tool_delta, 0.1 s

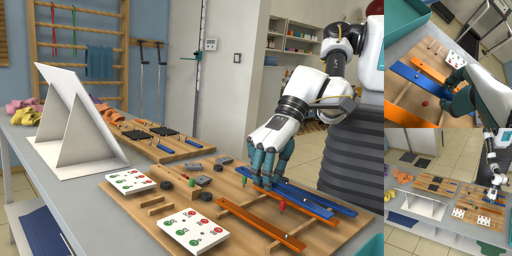R 177 234 533, 0 100 0, -77 0 -64, 19, tips 15 29 124, 24 63 125, 6 63 125, -10 42 56, -22 42 51. Base. Camera 315, 2 24 97, 100 -7 0

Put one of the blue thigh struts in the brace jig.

R480499492500500500486t501518494i498491497m499491496r500500500l500500500 B500500500
